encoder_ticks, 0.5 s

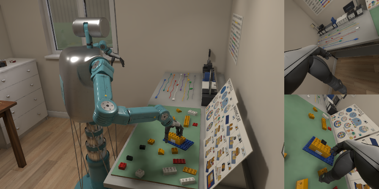R joints -42 62 30 110 73 -42 -12, 338 -480 91, 0 1 -100, 98 22 0, 77, tips 15 1 125, 24 93 125, 6 93 125. L joints -52 69 67 130 73 -70 22, 350 446 276, 0 0 -100, -100 0 0, 96, tips 15 12 123, 21 -106 124, 4 -106 125. Torso joints 382. Base. Camera -228 -1336 781, 38 84 -39, 90 -43 -3
1565,2748,2388,3295,2877,1570,1907,77,15,1,125,24,93,125,6,93,125,1458,2830,2807,3529,2883,1257,2294,96,15,12,123,21,-106,124,4,-106,125,382,0,0,2048

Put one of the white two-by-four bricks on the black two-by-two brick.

1430,2586,2566,3155,2864,1623,1946,78,15,1,125,24,93,125,6,93,125,1457,2831,2803,3527,2881,1260,2295,96,15,12,123,21,-106,124,4,-106,125,383,0,0,2048
